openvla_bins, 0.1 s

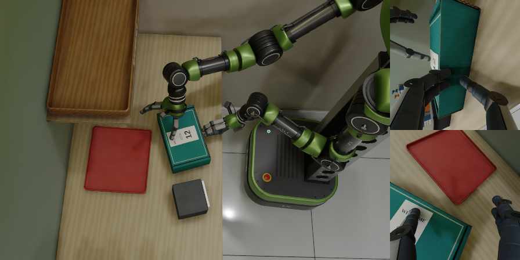R -138 -25 1629, -54 51 67, -72 -70 -4, 126, tips 0 -73 147, 12 74 147, -12 74 147. L 50 11 1687, -89 38 25, 35 23 91, 16, tips 0 17 145, 12 -16 147, -12 -16 147. Base. Camera 2468, 6 -36 -93

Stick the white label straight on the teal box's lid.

131 127 128 128 128 128 255 128 128 127 128 128 128 128 128 128 128 128 128 128 128 128 32 128 128 128 128 128 128 128 128 128 128 128 128
